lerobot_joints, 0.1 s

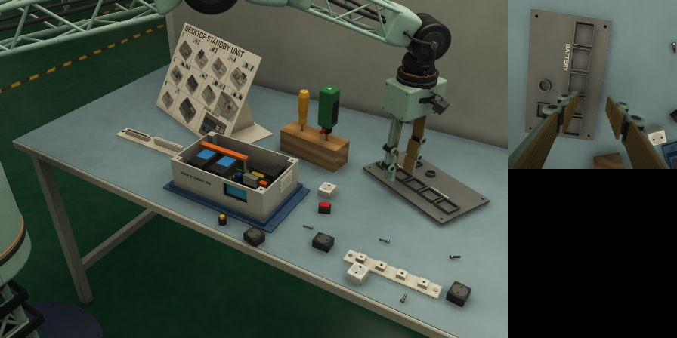R joints 50 74 40 0 67 66, 726 -832 69, 0 1 -100, -90 44 0, 57. Torso joints 187. Base. Camera -311 -1097 759, 68 47 -56, 56 -83 -2
{"j1.pos": 50.1, "j2.pos": 73.8, "j3.pos": 39.6, "j4.pos": 0.2, "j5.pos": 66.8, "j6.pos": 65.9, "grip.pos": 32, "t1.pos": 187.1, "forward.pos": 0.0, "left.pos": 0.0, "turn_left.pos": 0.0}

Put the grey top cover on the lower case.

{"j1.pos": 50.2, "j2.pos": 73.7, "j3.pos": 40.0, "j4.pos": 0.4, "j5.pos": 66.5, "j6.pos": 65.8, "grip.pos": 32, "t1.pos": 187.2, "forward.pos": 33.0, "left.pos": 0.0, "turn_left.pos": -0.1}
